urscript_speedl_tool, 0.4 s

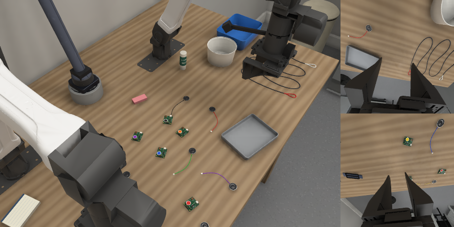R -132 579 227, 1 100 -3, 60 2 80, 38. L 230 579 678, -1 100 0, 59 1 80, 75. Camera 692, 0 75 66, 100 0 0

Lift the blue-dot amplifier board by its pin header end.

speedl(in_tool([0.083, 0.173, 0.033, -0.02, 0.02, 0.54]), a=5) # right
rq_move(126) # right
speedl(in_tool([0.000, 0.000, 0.000, 0.00, 0.00, 0.00]), a=5) # left
rq_move(0) # left
